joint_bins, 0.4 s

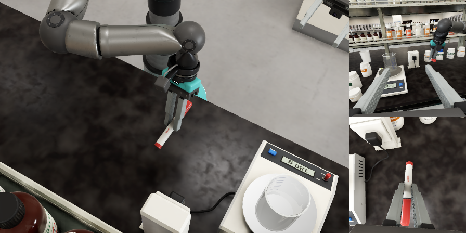R joints 85 30 -84 106 -116 101 128, 457 -103 155, 33 -23 -92, -81 -57 -15, 15. L joints 1 32 43 110 110 -85 132, 373 283 269, 60 -79 -7, -79 -61 2, 80. Torso joints 277. Camera 921 -250 1054, -47 15 -87, 27 96 2

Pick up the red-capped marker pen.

125 78 138 86 129 116 135 0 127 128 129 128 128 128 128 255 128
